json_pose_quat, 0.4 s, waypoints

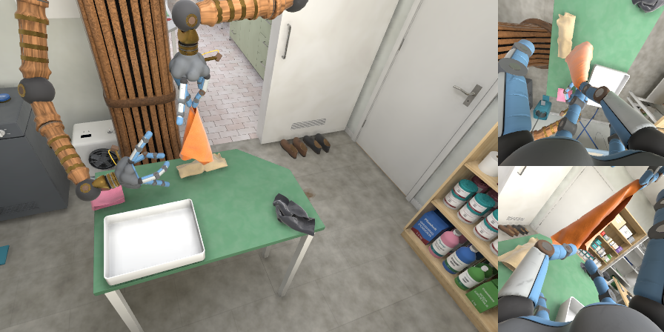R 528 38 1053, -20 97 10, 98 20 1, 30, tips 0 -25 179, 146 0 158, 0 25 179, -144 0 160. L 513 168 1298, 0 0 -100, 49 87 0, 0, tips 0 10 182, 115 0 177, -3 -4 181, -123 0 175. Base. Camera 1378 15 1860, -64 30 -70, 34 94 9
{"right": {"position": [0.528, 0.038, 1.053], "rotation": [0.575, -0.420, -0.521, -0.471], "gripper": 0.030, "thumb": [0.000, -0.025, 0.179], "index": [0.146, 0.000, 0.158], "middle": [0.000, 0.025, 0.179], "ring": [-0.144, 0.000, 0.160]}, "left": {"position": [0.513, 0.168, 1.298], "rotation": [0.000, -0.256, -0.967, 0.001], "gripper": 0.000, "thumb": [0.000, 0.010, 0.182], "index": [0.115, 0.000, 0.177], "middle": [-0.003, -0.004, 0.181], "ring": [-0.123, 0.000, 0.175]}, "base": [0.000, 0.000, 0.000]}

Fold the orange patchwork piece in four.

{"right": {"position": [0.533, 0.039, 1.058], "rotation": [0.578, -0.417, -0.517, -0.473], "index": [0.146, 0.000, 0.157], "ring": [-0.147, 0.000, 0.156]}, "left": {"position": [0.505, 0.167, 1.299], "rotation": [0.000, -0.138, -0.990, 0.002], "thumb": [0.000, -0.013, 0.169], "middle": [0.000, 0.023, 0.164], "ring": [-0.129, 0.000, 0.171]}}
